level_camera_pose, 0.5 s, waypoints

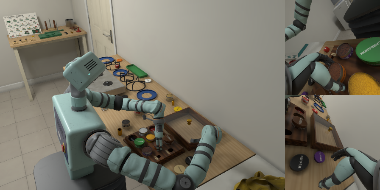R 287 872 918, 0 100 0, 29 0 96, 69, tips 12 -2 104, 20 79 106, 6 80 105. L 50 922 1016, 0 100 0, -10 0 100, 62, tips 13 -2 105, 20 -76 105, 5 -76 105. Base. Camera 969, -2 51 86, 100 4 0
R572718479500600500529500596069t500500500i500500500m500500500 L513731504500600500490500600062t500500500i500500500m500500500 B500500500

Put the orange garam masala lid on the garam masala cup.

R572710479501600500529500596068i500499500 L513717504500600500490500600062
